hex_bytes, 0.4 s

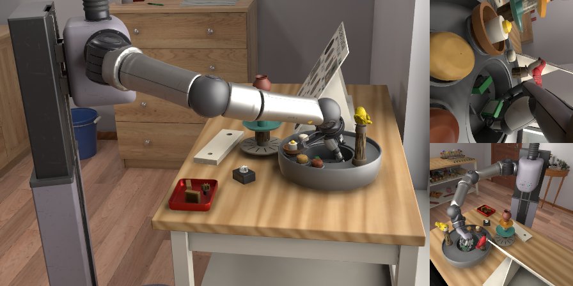R 294 635 1381, 42 90 4, -5 -2 100, 20, tips 12 16 104, 13 59 105, 5 38 53, -9 36 47. Base. Camera 672, -2 39 92, 100 5 0

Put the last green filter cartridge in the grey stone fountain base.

81D808843800800800F078058507E88097BC7E8800800800800800800800800800
